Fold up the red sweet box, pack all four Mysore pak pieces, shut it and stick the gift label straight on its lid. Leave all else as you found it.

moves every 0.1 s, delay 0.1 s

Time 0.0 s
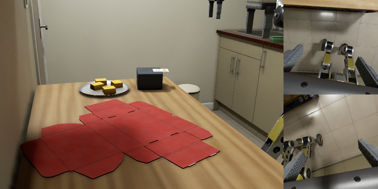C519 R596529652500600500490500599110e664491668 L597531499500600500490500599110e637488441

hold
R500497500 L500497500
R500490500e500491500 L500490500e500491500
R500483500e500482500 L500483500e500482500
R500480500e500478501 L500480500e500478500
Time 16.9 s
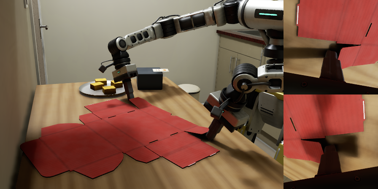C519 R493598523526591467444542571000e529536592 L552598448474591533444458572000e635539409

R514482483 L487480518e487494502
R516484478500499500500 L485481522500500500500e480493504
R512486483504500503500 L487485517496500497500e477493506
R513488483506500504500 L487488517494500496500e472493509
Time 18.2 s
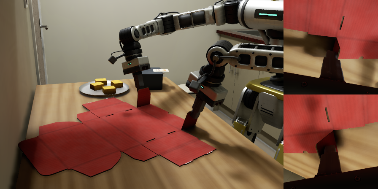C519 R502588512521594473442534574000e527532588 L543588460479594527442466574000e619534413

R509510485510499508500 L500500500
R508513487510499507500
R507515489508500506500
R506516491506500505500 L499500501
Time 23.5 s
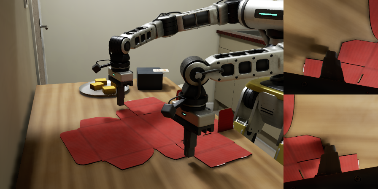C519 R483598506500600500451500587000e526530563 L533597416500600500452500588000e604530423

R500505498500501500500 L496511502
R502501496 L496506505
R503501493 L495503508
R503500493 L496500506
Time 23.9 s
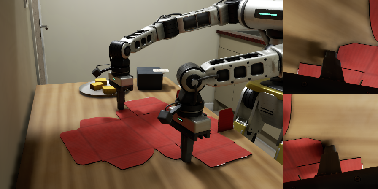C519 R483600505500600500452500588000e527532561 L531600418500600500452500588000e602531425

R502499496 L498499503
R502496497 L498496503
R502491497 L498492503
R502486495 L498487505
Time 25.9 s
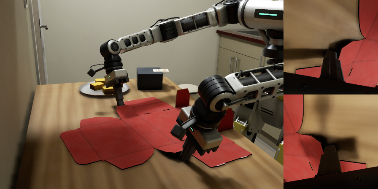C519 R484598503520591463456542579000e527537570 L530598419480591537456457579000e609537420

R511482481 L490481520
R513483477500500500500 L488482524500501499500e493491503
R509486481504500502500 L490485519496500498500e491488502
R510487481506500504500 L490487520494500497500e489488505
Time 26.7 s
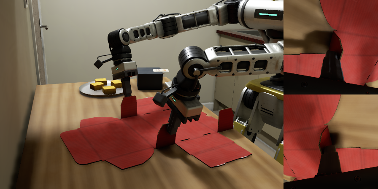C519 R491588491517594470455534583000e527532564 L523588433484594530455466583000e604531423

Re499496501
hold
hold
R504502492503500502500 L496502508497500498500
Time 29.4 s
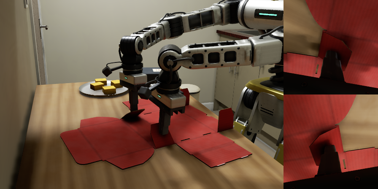C519 R496592483504600493452508587000e530529548 L519591441496600507452492587000e593529434

R492473518502494501540 L507485485498508499500
R501469511502488502540e494481513 L504490492498514499500
R512468504502483503527 L502493497499518500500
R529479500501480503500 L501495499499519500500
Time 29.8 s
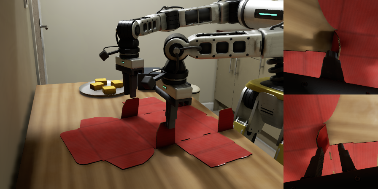C519 R493580490502600496444505583040e527523555 L522585434498600504463495593000e595524430

R545493499501480503500 L500495499499519500500
R552501500501480503500 L500495500499519500500
R553502500501480503500 L500495500500520500500
R553502499501479502500e499497505 L500494499500520500500
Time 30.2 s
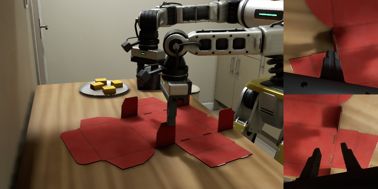C519 R509574490497600497422500563042e525520562 L523582434499600504490496599000e595523430

R553502499502479502500e500497499 L500494500499519500500
R552501499501480503500e501500494 L500494500499519500500
R553502499501480503500e502501490 L500495500499519500500
R553503498501479503500e502499487 L500495500499519501500
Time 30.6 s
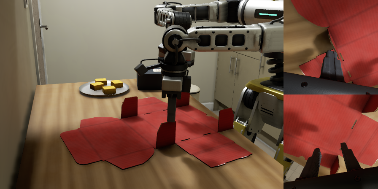C519 R532575490493600497407495537042e525520563 L523580434500600503519497598000e595522431

R552504496501479502500 L500496500499519501500
R551506491502479502500 L500496500500519500500
R549509485502479503500 L499495501500520500540
R545515479501478503500 L500497503499523500540e499495501
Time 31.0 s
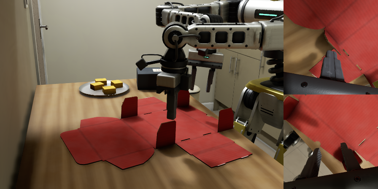C519 R554577488490599496401490507042e527520555 L523578434500600502546498589000e595521431

R542518475501478503500 L500498504499527500540
R539520471501479503500 L499499506499532500540
R537523471501480503500 L498501507499533501540
R533527478500481502500 L499501505499522501524
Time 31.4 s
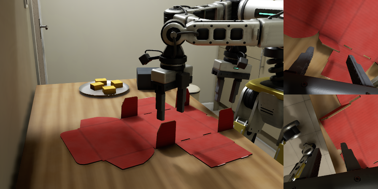C519 R572584478486599495404485475042e535523537 L522577436501600501576499565080e594520431

R528529486500482502500
R516519493500489502500 L500500500500501500500
R505507498 L499500500500500500500
hold
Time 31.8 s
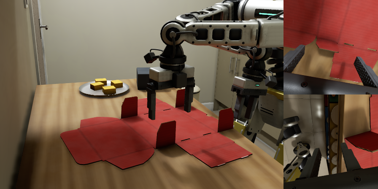C519 R584594472484598492414483453042e543529527 L522577437500600500588500548104e594520431

hold
L501523501
L501546501
L501552501e498523507
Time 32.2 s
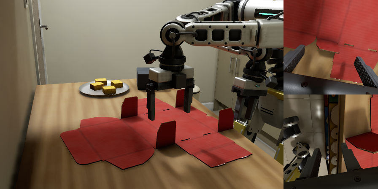C519 R584594472484598492414482453042e543529527 L522580437500600500588500548104e594522432

R499500499 L500541500
R496500497 L500530500
R492499494 L500521500
R490496493499500501500 L500510500
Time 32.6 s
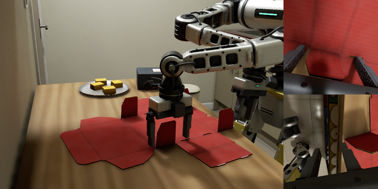C519 R583594471484598492414482453042e543529527 L522598437500600500588500548104e593530435

R490493494498500503500 L500506499
R489491494496500507500
R486490493495500510500
R483490491494500512500
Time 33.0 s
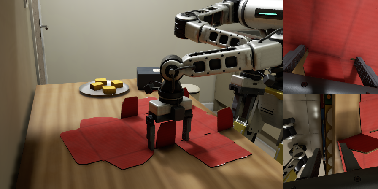C519 R580592469480597489415477453041e542526527 L522600437500600500588500548104e593531436

R480491490493500513500
R478493489493500513500e501488497
R477495489493501513500e502488496
R476498488494501512500
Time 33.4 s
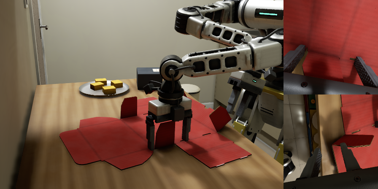C519 R573588465464591480420459456041e543522526 L522600437500600500588500548103e592531436

R477500489495500510500
R478501489497500507500
R479504490498501505500
R482506492
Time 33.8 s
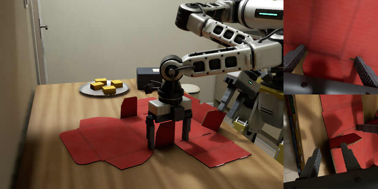C519 R565586461452583473427445460042e543519525 L522600437500600500588500548103e592531436

R485507494
R491506497
R496505499
L501506500
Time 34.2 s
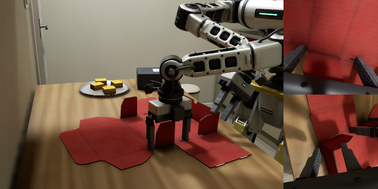C519 R560587458449581472429442461042e543519525 L522600437500600500588500548103e592531436

hold
R498504500501500499479 L501503500500500500487
R494502498 L499489499
R491499496 L498474498500500500481
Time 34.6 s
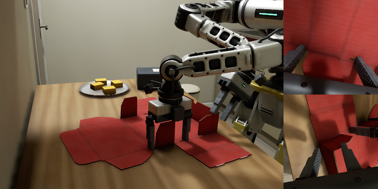C519 R560587458449581472429442461042e543519525 L522600437500600500588500548103e592531436

L500474499
R496503499 L505487502
L509492505
R498503500500500500500 L511489506
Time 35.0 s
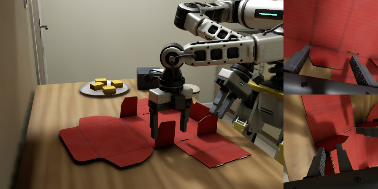C519 R558585457450582472428443461024e543519526 L522591437499600500588501548085e594527433

L514487508e508491487
L517489509
L520491511
L522494512501500497492
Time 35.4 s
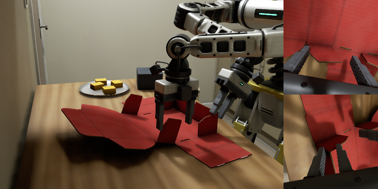C519 R558585457450582472428443460023e542519526 L526585439498600499588502548086e598524427

L521497511502501496500
L521500511503501494493
L520503510504500493500
L519507510504500493497
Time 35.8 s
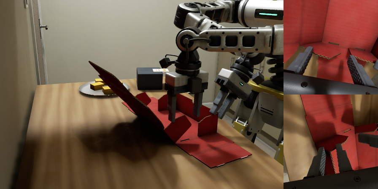C519 R558585457450582472428443460023e542519526 L534582443500600500588500548073e602523423

L519510509503501494500
L518512509502501495500
L513512507
L508511504
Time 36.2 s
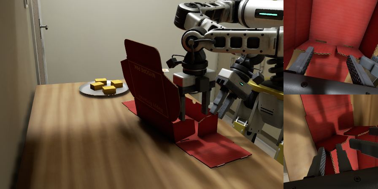C519 R558585457450582472428443460023e542519526 L541583447505600503588494547070e605524421

L504511502499500502500e505501496
L502512501497500506500
L501511500498500505500
hold
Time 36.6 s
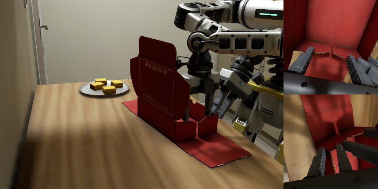C519 R558585457450582472428443461023e542519526 L542584448500600500588501547070e608523418

hold
R503491507499506497507
R506480515499513495500
R502477527498516493500e490489512
